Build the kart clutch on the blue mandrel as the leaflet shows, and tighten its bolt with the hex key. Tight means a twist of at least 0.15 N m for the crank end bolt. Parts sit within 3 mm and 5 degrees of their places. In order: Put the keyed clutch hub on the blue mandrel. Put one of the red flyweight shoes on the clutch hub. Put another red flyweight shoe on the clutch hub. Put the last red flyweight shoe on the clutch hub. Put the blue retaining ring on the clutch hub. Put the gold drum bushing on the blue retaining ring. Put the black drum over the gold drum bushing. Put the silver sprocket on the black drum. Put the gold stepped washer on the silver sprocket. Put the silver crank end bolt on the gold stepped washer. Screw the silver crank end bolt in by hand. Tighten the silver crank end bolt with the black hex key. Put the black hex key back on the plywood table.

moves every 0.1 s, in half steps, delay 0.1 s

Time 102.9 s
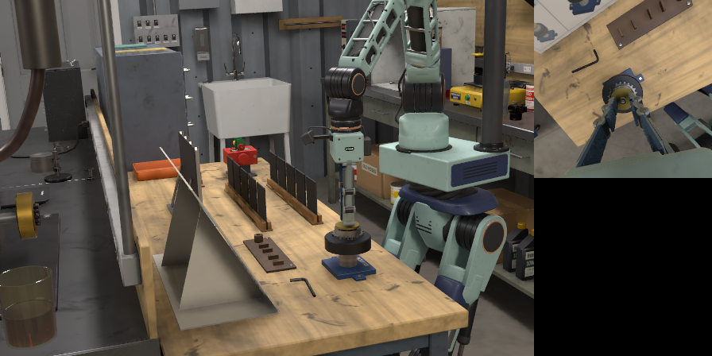C514 R537614610499600500496500600026e583490661

R500500500500394498500
R500500502500392500500
R500500500500394500500
R500500500500394500500
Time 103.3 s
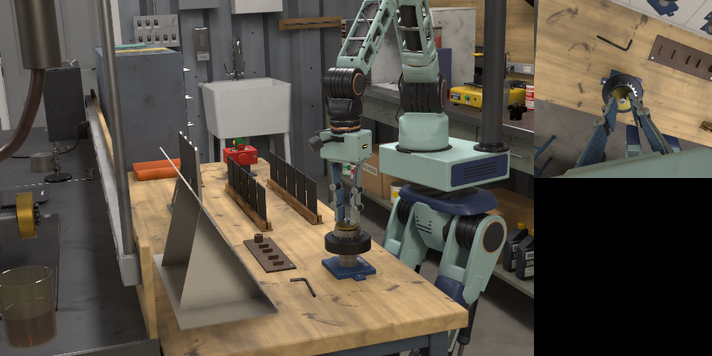C514 R537614610500600500418500557026e578489665

R498500500500394500500
R500500500500392500500
R500498500500394498500e483500511
R500500500500394498500
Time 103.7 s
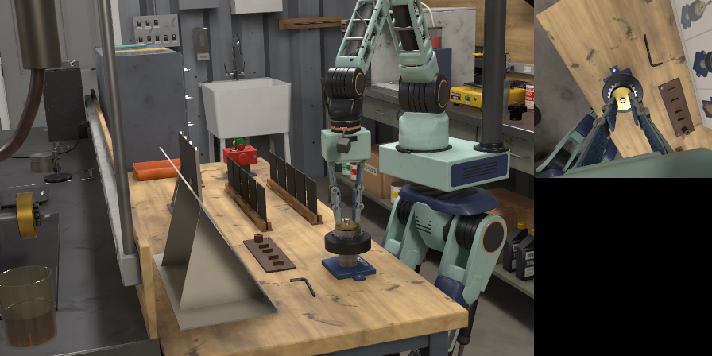C514 R537614610500600500402500480026e573489668

R500500500500392500500
R500500500500392500500
R500500500500392500500
R500500500500394500500
